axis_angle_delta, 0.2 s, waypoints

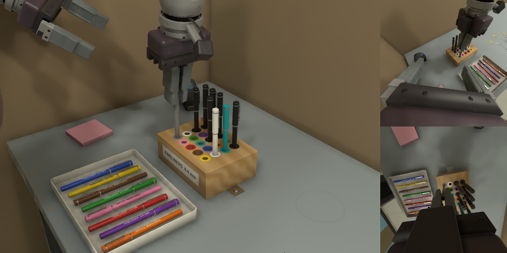R 440 24 998, 0 17 -99, 100 -1 0, 11. L 360 174 1085, 71 -43 -56, -63 -74 -22, 94. Camera 95 -524 1304, 49 72 -50, 82 -57 -2

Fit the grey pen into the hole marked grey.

right position: -0.1 0.0 -1.1; rotation: 0.37 0.93 -0.03 0.7; gripper: 0.0
left position: 0.0 0.0 0.0; rotation: 0.54 -0.84 0.00 0.1
